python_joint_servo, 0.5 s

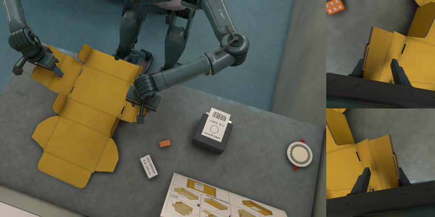R joints 96 41 -92 86 -79 87 -133, 522 -186 98, -1 16 -99, -3 -99 -15, 50. L joints 103 41 -101 88 -75 82 -131, 518 186 97, 1 -14 -99, 6 -99 14, 50. Torso joints 287. Base. Camera 802 394 1080, -30 -13 -95, -39 92 0
right.servo_j([1.679, 0.710, -1.600, 1.496, -1.378, 1.512, -2.327])
right.gripper.move(0.050)
left.servo_j([1.790, 0.711, -1.761, 1.533, -1.314, 1.426, -2.284])
left.gripper.move(0.050)
torso.move(0.287)
base.move(0.000, 0.000, 0.000)

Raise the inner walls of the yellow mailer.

right.servo_j([1.698, 0.747, -1.576, 1.573, -1.293, 1.522, -1.907])
right.gripper.move(0.090)
left.servo_j([1.857, 0.703, -1.774, 1.690, -1.318, 1.439, -1.746])
left.gripper.move(0.090)
